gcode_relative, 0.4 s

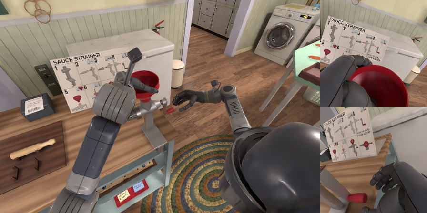R 494 -377 81, 3 88 -47, 100 -4 0, 44, tips 15 17 124, 21 76 125, 4 76 125, -12 77 122, -28 79 109. L 490 -191 288, 30 -76 -58, -94 -34 -3, 96, tips 18 20 118, 22 -112 121, 4 -112 122, -13 -104 123, -28 -104 102. Base. Camera 94 -35 596, 61 -36 -71, -51 -86 0

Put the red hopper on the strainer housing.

T1 G91 G1 X0.0 Y0.0 Z0.0 A0.0 B0.0 C0.0 S44.5
T2 G91 G1 X3.6 Y-8.6 Z-4.9 A3.6 B1.4 C0.1 S96.0
